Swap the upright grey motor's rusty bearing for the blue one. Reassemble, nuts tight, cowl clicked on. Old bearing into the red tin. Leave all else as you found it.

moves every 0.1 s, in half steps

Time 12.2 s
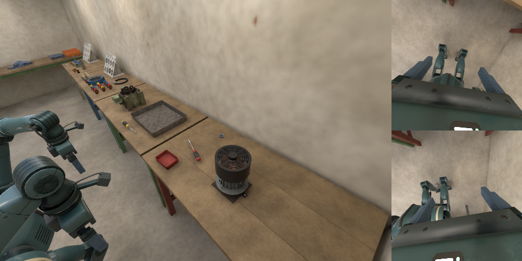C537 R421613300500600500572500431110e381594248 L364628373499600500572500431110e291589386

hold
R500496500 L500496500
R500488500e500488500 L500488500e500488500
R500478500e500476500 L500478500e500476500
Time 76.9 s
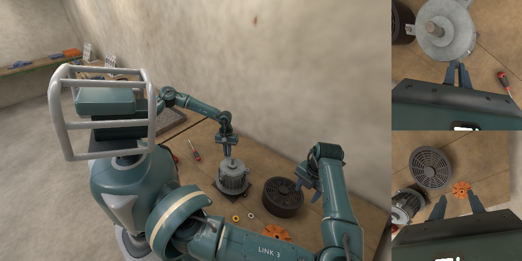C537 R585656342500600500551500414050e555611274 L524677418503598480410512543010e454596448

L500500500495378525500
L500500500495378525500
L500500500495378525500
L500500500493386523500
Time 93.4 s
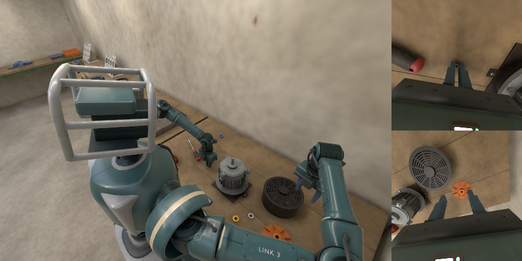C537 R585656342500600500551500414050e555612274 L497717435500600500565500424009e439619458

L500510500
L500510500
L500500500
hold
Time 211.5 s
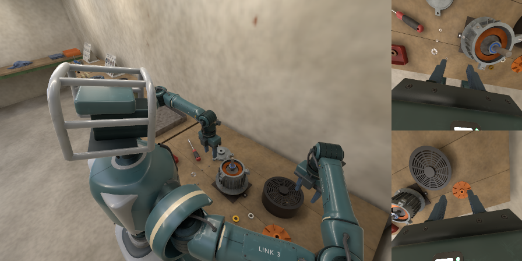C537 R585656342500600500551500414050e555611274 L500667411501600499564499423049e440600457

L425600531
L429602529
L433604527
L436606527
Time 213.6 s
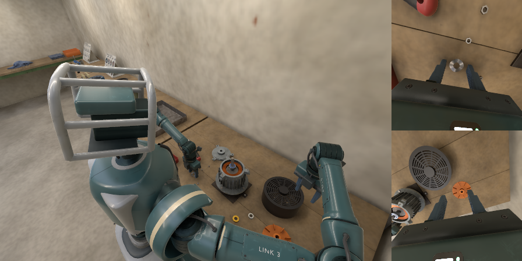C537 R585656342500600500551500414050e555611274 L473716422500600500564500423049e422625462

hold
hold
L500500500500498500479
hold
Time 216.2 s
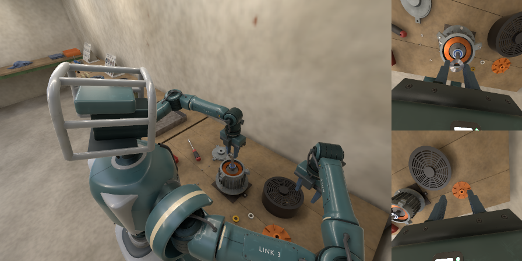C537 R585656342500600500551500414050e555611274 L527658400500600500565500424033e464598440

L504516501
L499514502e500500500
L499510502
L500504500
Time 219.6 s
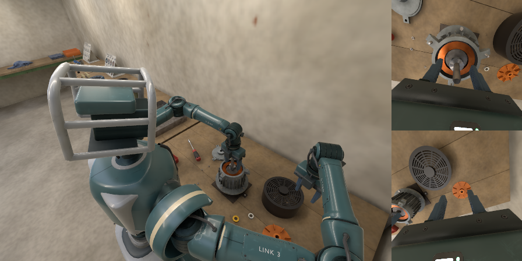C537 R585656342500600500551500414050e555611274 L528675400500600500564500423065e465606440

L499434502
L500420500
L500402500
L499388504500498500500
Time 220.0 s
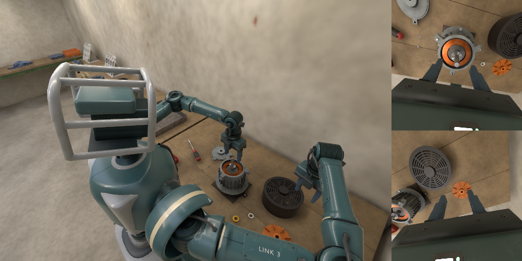C537 R585656342500600500551500414050e555611274 L528658400500600500564500423065e464598440

L496380515
L495384527
L493408546e479454503
L491444563502498501500
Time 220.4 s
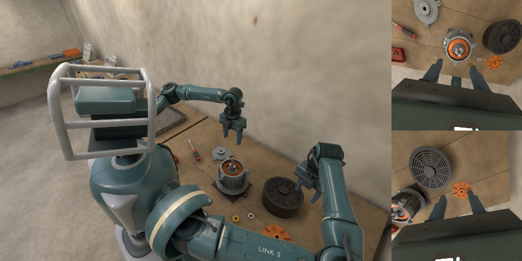C537 R585656342500600500551500414050e555611274 L527635406501600500565500424065e460588440

L489496582
L490540593500498500500
L488574595
L489590588500498500500
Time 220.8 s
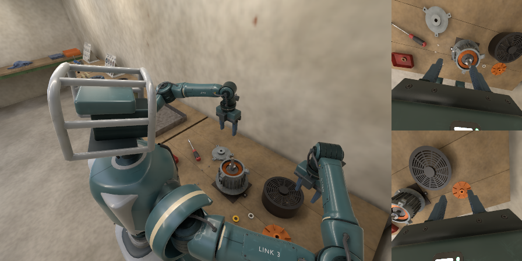C537 R585656342500600500551500414050e555611274 L524641424500600500566500425065e453591447

L490598578500498500500
L491602573500496500500
L492606569
L492608569
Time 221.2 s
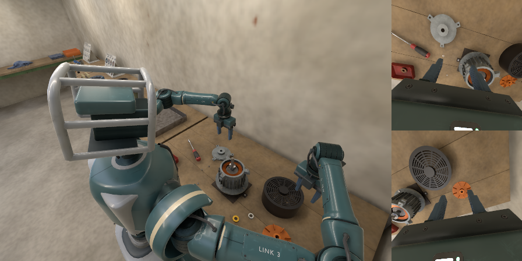C537 R585656342500600500551500414050e555611274 L522662439500600500567500426065e448603453

L493608564500498500500
L494608563e493548505
L494610560501498498500
L494610557
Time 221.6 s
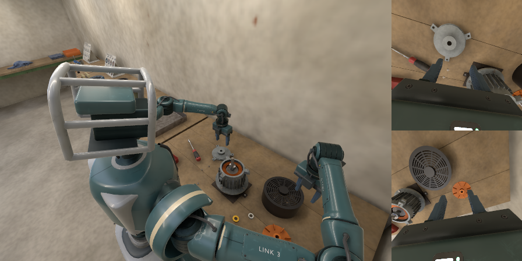C537 R585656342500600500551500414050e555611274 L520685452500600500568500427065e447614455

L494604547
L496590539500498500500
L498558521
L499530507
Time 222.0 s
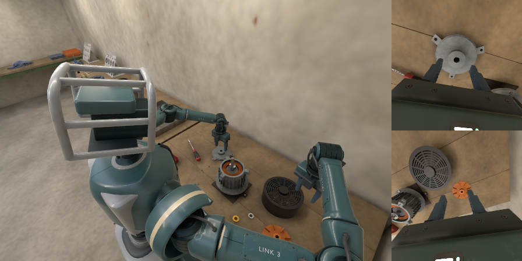C537 R585656342500600500551500414050e555611274 L519703460499600499569500427065e449624452

L501512498
L501510498
hold
L500502500
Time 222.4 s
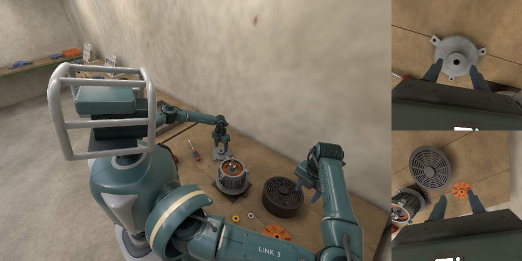C537 R585656342500600500551500414050e555611274 L519705460500600500569500427065e449625452

L500500500
hold
L500502500
L500512500
L500522503
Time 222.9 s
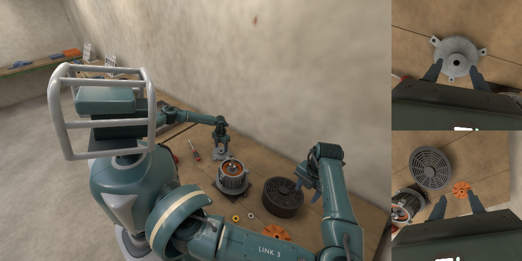C537 R585656342500600500551500414050e555611274 L519707460500600500569500427065e449626452

L500528503
L499530502
L500522500
L500514500
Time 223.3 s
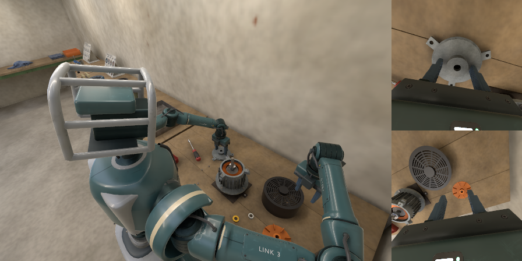C537 R585656342500600500551500414050e555611274 L519712461500600500569500427065e450629450

hold
hold
hold
L500500500501500498460
L500500500500500500460
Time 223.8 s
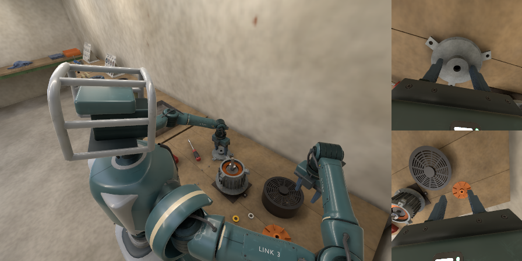C537 R585656342500600500551500414050e555611274 L519713461500600500569500427060e450629450

L500500500500500500460
L501500498500500500460
L500500500500500500490
L500500500500500500490
L500494500500500500490
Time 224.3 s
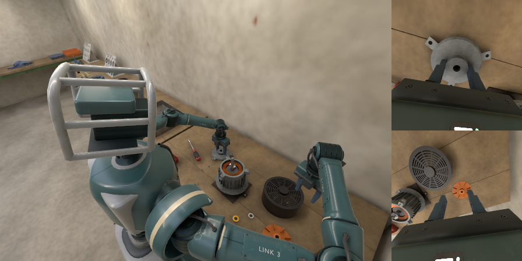C537 R585656342500600500551500414050e555611274 L519713461500600500569500427050e450629450

L500482500
L501452498
L502414494
L502386488500502500500
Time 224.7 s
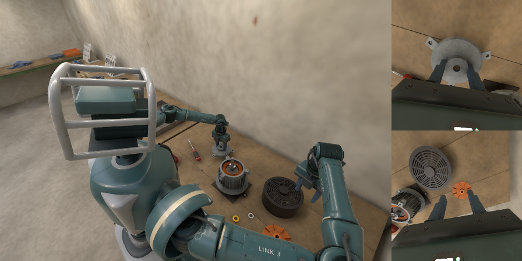C537 R585656342500600500551500414050e555611274 L520701460500600500569500427050e448624452

L502374479
L503376466500502500500
L505380454500502500500
L508388441500502500500e503436497
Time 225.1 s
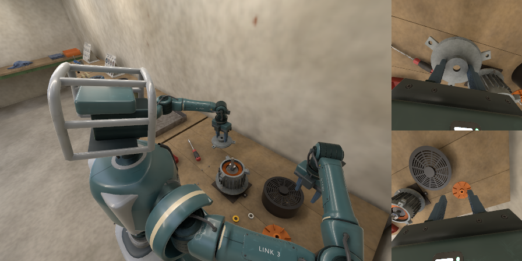C537 R585656342500600500551500414050e555611274 L520676453500600500568500426050e446611455

L509394427500504500500
L510406414
L513416404
L514432394499502502500
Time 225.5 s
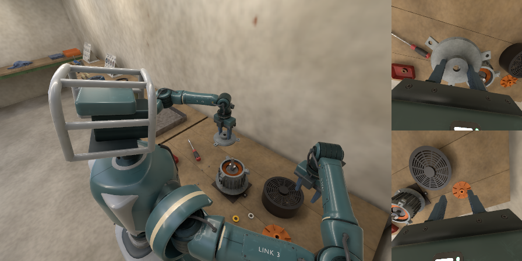C537 R585656342500600500551500414050e555612274 L523657434500600500566500425050e449600452

L514444387
L515460382500504500500
L517476378
L515498389500502500500
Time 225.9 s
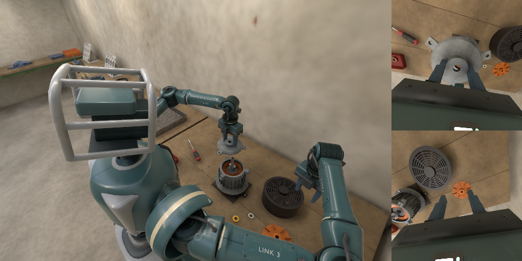C537 R585656342500600500551500414050e555612274 L526650413500600501565500424050e458595445

L511520412
L507540445
L504554477
L501550496
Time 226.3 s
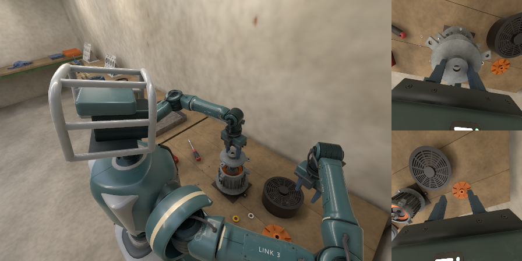C537 R585656342500600500551500414050e555612274 L528657400500600501565500424050e464598440

L500532500
L500512500
hold
L500498500500502500500
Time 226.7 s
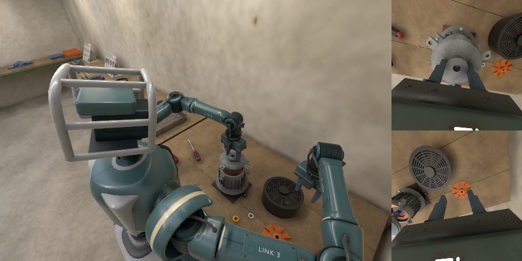C537 R585656342500600500551500414050e555612274 L528662400500600500565500424050e464601440

hold
hold
L500500500
L500506500
L500510500
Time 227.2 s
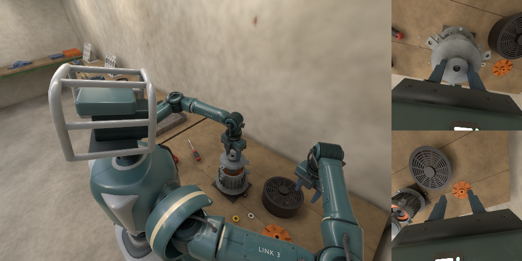C537 R585656342500600500551500414050e555612274 L528663400500600500564500423050e464601440

L500510500
L499508502
L497508500
L500510500
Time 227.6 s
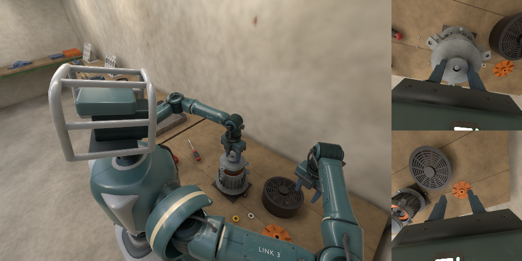C537 R585656342500600500551500414050e555612274 L528665400500600500564500423050e464602440

L500510500
L500510500
L498510499
L500510500
